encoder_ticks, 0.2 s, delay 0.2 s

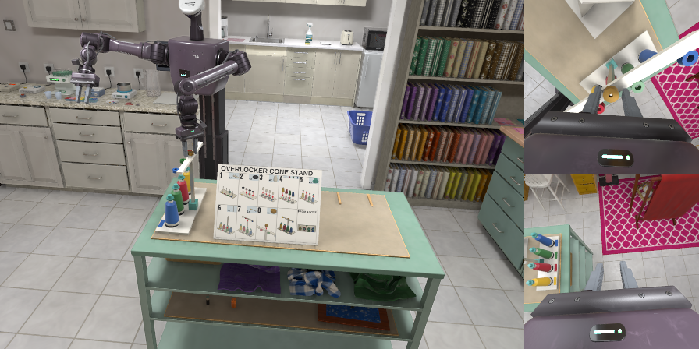R joints 112 65 -98 101 -67 -2 -68, 606 -298 1272, 56 14 -82, 26 -97 1, 30. L joints 104 29 -118 68 -74 20 12, 599 236 1110, 0 0 -100, 89 -45 0, 38. Torso joints 901. Base. Camera 1942 1007 1808, -84 -28 -46, -33 94 4
3326,2790,930,3198,1284,2025,1272,30,3231,2376,701,2819,1202,2270,2182,38,901,0,0,2048

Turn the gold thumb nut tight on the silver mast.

3326,2790,930,3198,1284,2024,1272,30,3224,2379,716,2817,1192,2258,2725,38,901,0,0,2048
